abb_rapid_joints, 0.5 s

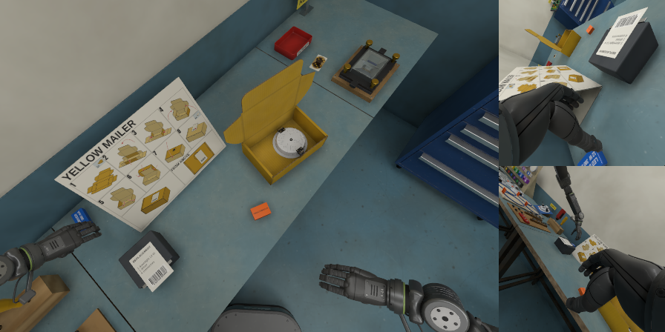R joints 11 66 -23 118 116 -50 -62, 399 -176 166, 9 43 -90, 19 88 44, 50, tips 12 8 104, 18 70 105, 3 71 105, -10 70 103, -23 73 92. L joints 59 85 -80 80 126 -43 -81, 474 506 109, 18 14 -97, -62 78 0, 69, tips 13 3 105, 18 -79 106, 3 -78 105, -10 -79 102, -24 -79 90. Torso joints 734. Base. Camera 443 12 800, 38 4 -93, 4 -100 -3
T_ROB_R: MoveAbsJ [11.2,66.1,-23.5,118.2,116.4,-50.3,-62.1], vmax, fine, tool0;
T_ROB_R: g_MoveTo 49.6;
T_ROB_R: Set_thumb [12.3,8.4,104.4];
T_ROB_R: Set_index [18.0,70.4,105.4];
T_ROB_R: Set_middle [3.4,70.8,105.2];
T_ROB_R: Set_ring [-10.1,70.4,102.6];
T_ROB_R: Set_little [-22.7,72.9,92.0];
T_ROB_L: MoveAbsJ [58.6,84.6,-79.6,80.5,126.4,-42.7,-81.3], vmax, fine, tool0;
T_ROB_L: g_MoveTo 68.7;
T_ROB_L: Set_thumb [12.7,3.0,104.6];
T_ROB_L: Set_index [17.8,-78.7,105.6];
T_ROB_L: Set_middle [3.4,-77.8,105.4];
T_ROB_L: Set_ring [-10.1,-78.6,102.2];
T_ROB_L: Set_little [-23.6,-79.1,90.2];
Set_torso [734.2];
Set_base [0.0,0.0,0.0];

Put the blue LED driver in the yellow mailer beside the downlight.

T_ROB_R: MoveAbsJ [11.1,66.2,-23.5,118.3,116.4,-50.3,-62.1], vmax, fine, tool0;
T_ROB_R: g_MoveTo 49.2;
T_ROB_R: Set_ring [-10.1,70.6,102.6];
T_ROB_L: MoveAbsJ [53.6,73.1,-77.7,56.6,138.0,-31.3,-104.8], vmax, fine, tool0;
T_ROB_L: g_MoveTo 59.3;
T_ROB_L: Set_thumb [12.7,-5.0,105.1];
T_ROB_L: Set_index [17.8,-74.9,105.5];
T_ROB_L: Set_middle [3.4,-75.6,105.4];
T_ROB_L: Set_ring [-10.1,-77.0,102.1];
T_ROB_L: Set_little [-23.7,-78.5,90.6];
